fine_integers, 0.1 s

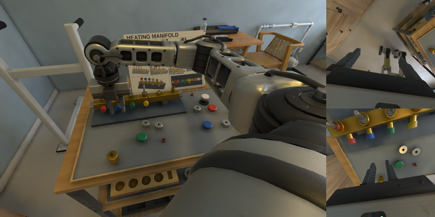R 465 -212 924, 1 0 -100, -57 -82 0, 28. L 364 275 1073, 0 0 -100, 0 -100 0, 110. Base. Head -47 43. Camera 97 -60 1270, 50 -53 -69, -73 -69 0
46532,-21226,92402,-29973,9397,-174,2807,36422,27523,107293,31400,12,-1,11000,0,0,0,-8145,7561

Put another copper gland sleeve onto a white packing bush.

41254,-23197,90202,-29982,9404,2,2807,36423,27522,107296,31411,13,10,11000,-3,3,1,-8141,7561
